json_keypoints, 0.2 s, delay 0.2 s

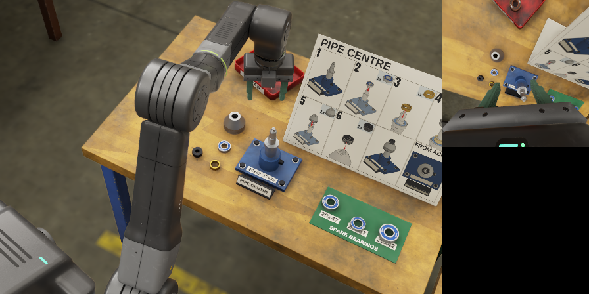R 626 -16 202, 4 0 -100, 42 -91 2, 66. Base. Camera -270 -323 1266, 54 25 -81, 44 -90 1
{"arm": {"points": [620.7, -16.4, 322.3, 608.2, 22.8, 201.7, 643.8, -55.1, 203.1]}, "base": [0.0, 0.0, 0.000]}

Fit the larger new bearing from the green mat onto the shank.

{"arm": {"points": [552.3, -81.3, 324.8, 532.7, -44.8, 204.3, 578.4, -117.3, 205.4]}, "base": [-0.1, 0.0, 0.000]}
